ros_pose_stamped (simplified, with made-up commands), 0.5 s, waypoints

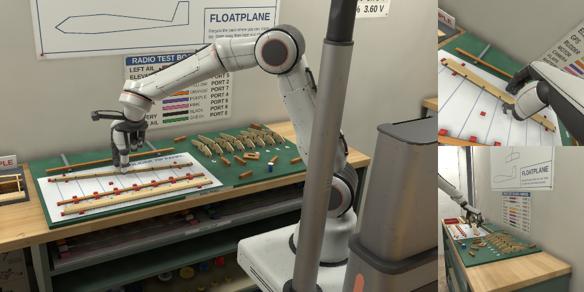R 596 366 45, -2 4 -100, 99 -12 -2, 35, tips 21 38 176, 33 95 178, 9 95 178, -14 57 94, -30 55 84. Camera -654 720 669, 80 -45 -40, -47 -88 4
pose: {position: {x: 0.5962, y: 0.3665, z: 0.0448}, orientation: {x: -0.749, y: -0.662, z: -0.007, w: 0.022}}
gripper: {position: 0.0355}
thumb: {thumb_x: 0.0214, thumb_y: 0.0382, thumb_z: 0.1762}
index: {index_x: 0.0332, index_y: 0.0947, index_z: 0.1778}
middle: {middle_x: 0.0086, middle_y: 0.0952, middle_z: 0.1777}
ring: {ring_x: -0.0139, ring_y: 0.0569, ring_z: 0.0936}
little: {little_x: -0.0304, little_y: 0.0554, little_z: 0.0844}

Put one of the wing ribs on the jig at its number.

pose: {position: {x: 0.5963, y: 0.3665, z: 0.0546}, orientation: {x: -0.749, y: -0.662, z: -0.007, w: 0.022}}
gripper: {position: 0.0358}
thumb: {thumb_x: 0.0216, thumb_y: 0.0387, thumb_z: 0.1762}
index: {index_x: 0.0331, index_y: 0.0948, index_z: 0.1778}
middle: {middle_x: 0.0086, middle_y: 0.0953, middle_z: 0.1776}
ring: {ring_x: -0.0139, ring_y: 0.0566, ring_z: 0.0936}
little: {little_x: -0.0307, little_y: 0.0560, little_z: 0.0843}
